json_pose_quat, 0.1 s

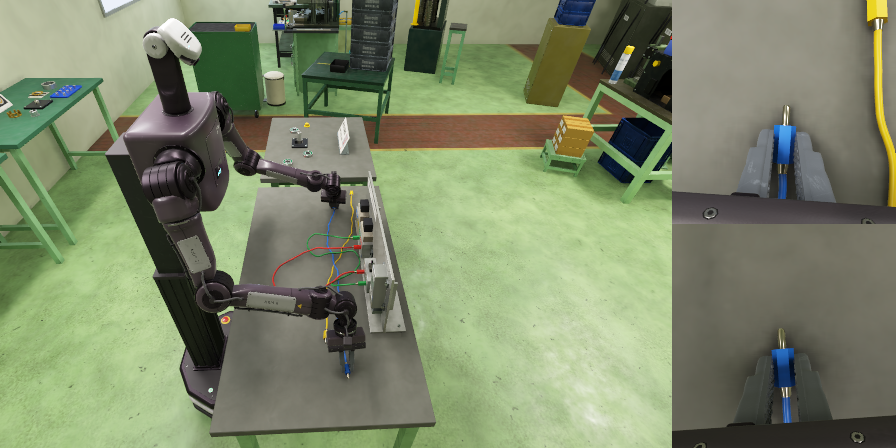R 505 -417 15, 4 -42 -91, -100 -9 0, 15. L 506 382 15, 8 42 -90, 98 -18 0, 15. Base. Camera 428 -965 1060, 5 76 -65, 100 -5 2
{"right": {"position": [0.505, -0.417, 0.015], "rotation": [0.146, 0.721, -0.659, 0.159], "gripper": 0.015}, "left": {"position": [0.506, 0.382, 0.015], "rotation": [0.140, -0.749, -0.626, -0.168], "gripper": 0.015}, "base": [0.000, 0.000, 0.000]}

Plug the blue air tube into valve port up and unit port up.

{"right": {"position": [0.507, -0.418, 0.025], "rotation": [0.144, 0.733, -0.645, 0.161], "gripper": 0.000}, "left": {"position": [0.508, 0.381, 0.022], "rotation": [0.138, -0.758, -0.614, -0.170], "gripper": 0.000}}
